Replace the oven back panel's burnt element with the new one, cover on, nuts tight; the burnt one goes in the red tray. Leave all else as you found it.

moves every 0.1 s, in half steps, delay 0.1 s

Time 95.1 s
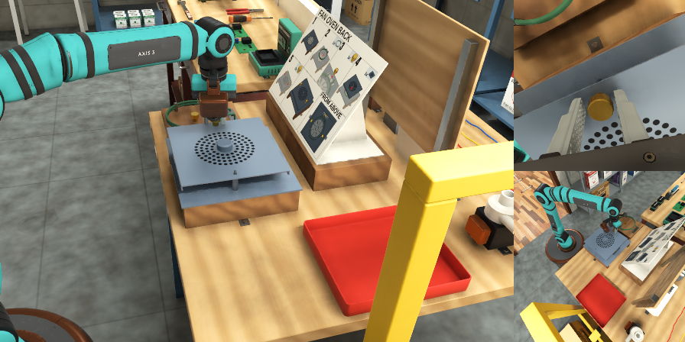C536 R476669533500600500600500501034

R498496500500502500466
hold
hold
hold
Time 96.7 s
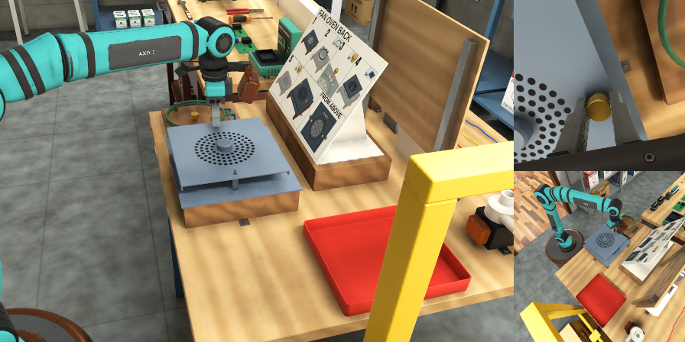C536 R477668533500600500480500598023

R496498499500346500500
R496498500500346500500
R496498499500346500500
R494498499500346500500
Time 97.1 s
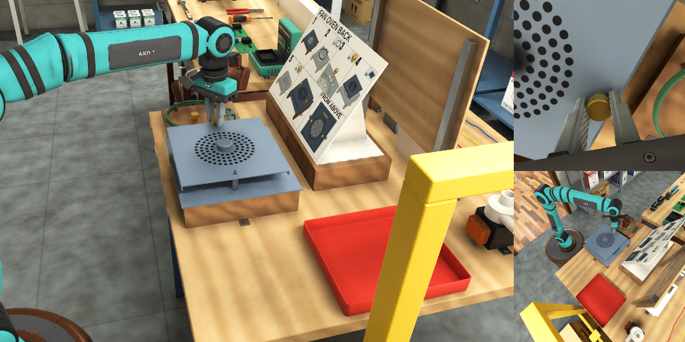C536 R477668533500600500414500551023

R496498500500346500500
R496498499500346500500
R496498500500346500500
R496498499500346500500
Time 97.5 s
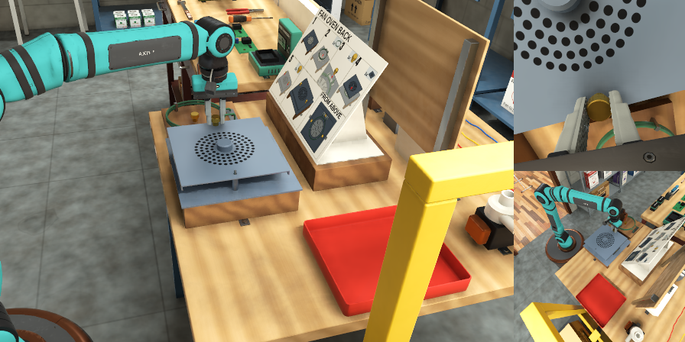C536 R477668533500600500405500470023

R496498500500346500500
R496498499500346500500
R496498498500346500500
R496498500500346500500
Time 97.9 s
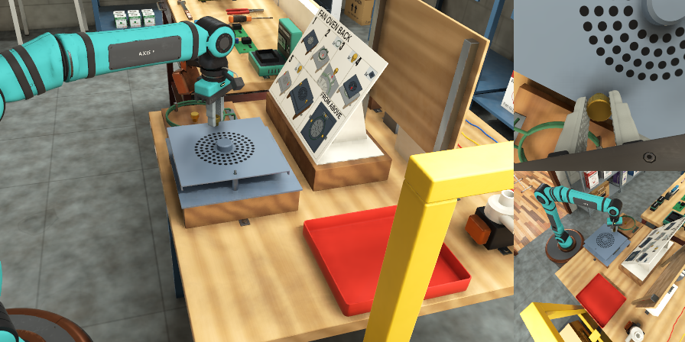C536 R477668533500600500458500409023

R496498499500370500500
R496498500500414500500
R496498500
hold
